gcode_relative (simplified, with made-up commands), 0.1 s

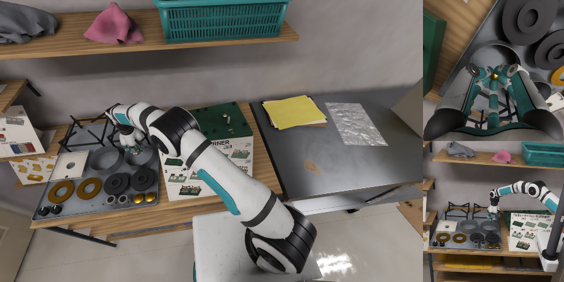R 573 480 129, 0 0 -100, 23 97 0, 12, tips 0 -14 146, 14 -4 146, 9 11 147, -8 11 146, -12 -4 147. Base. Camera 16 180 896, 59 -8 -81, -14 -99 0

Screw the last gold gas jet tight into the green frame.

G91 G1 X18.7 Y-15.3 Z2.8 A0.0 B0.1 C3.8 S0.3
